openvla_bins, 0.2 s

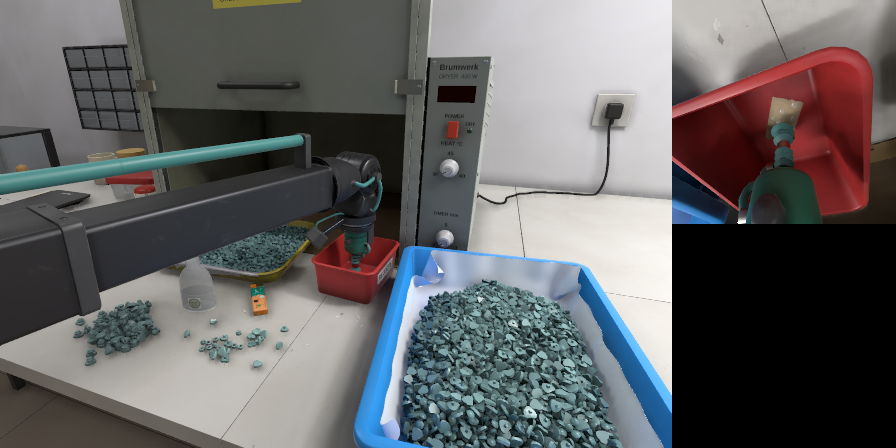R 36 95 723, 1 93 37, -84 -19 51, 40. Camera 373, -1 -93 -37

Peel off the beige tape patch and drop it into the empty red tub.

128 128 128 128 128 128 255
